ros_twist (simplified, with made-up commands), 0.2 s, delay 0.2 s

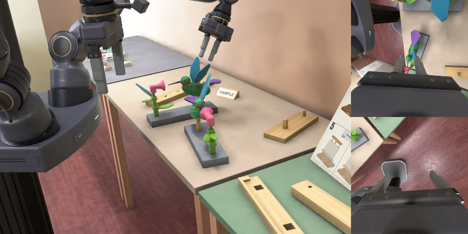R 406 -330 400, 0 0 -100, 0 -100 0, 110. L 538 273 279, -38 -37 -85, 79 35 -51, 28. Base. Camera 696 -1085 633, -19 90 -39, 98 17 -10

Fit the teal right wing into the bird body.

right_twist: {linear: {x: 0.000, y: 0.000, z: 0.000}, angular: {x: 0.00, y: 0.00, z: 0.00}}
right_gripper: {position: 0.110}
left_twist: {linear: {x: -0.209, y: 0.123, z: -0.046}, angular: {x: 0.89, y: -0.15, z: 0.27}}
left_gripper: {position: 0.028}
cmd_vel: {linear: {x: 0.000, y: 0.000}, angular: {z: 0.00}}
